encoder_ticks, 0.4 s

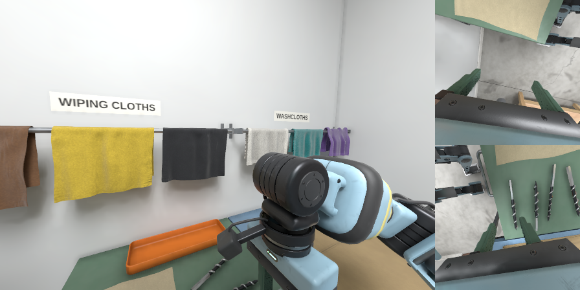R joints 134 50 -65 129 115 -111 -6, 377 -211 944, 0 -1 -100, 100 2 0, 51. L joints 152 54 -87 107 112 -108 -34, 472 279 984, 1 -1 -100, -100 0 -1, 110. Torso joints 252. Base. Head -26 5. Camera 245 -39 1217, 90 -44 -9, -44 -90 0
3576,2616,1312,3515,3351,786,1975,51,3783,2664,1060,3263,3322,823,1664,110,252,0,0,2048,1753,2106

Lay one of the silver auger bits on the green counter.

3577,2618,1313,3517,3353,786,1976,51,3784,2666,1061,3267,3323,824,1667,110,252,27,13,2010,1753,2106
